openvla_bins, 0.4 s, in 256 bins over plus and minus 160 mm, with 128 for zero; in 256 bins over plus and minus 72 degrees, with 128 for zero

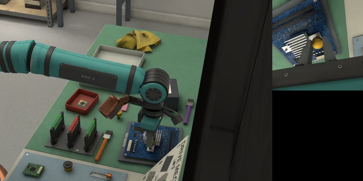R 49 164 1427, -3 79 61, -33 56 -76, 23. Camera 1056, 3 -80 -60

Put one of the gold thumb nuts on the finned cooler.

127 130 130 128 128 128 0
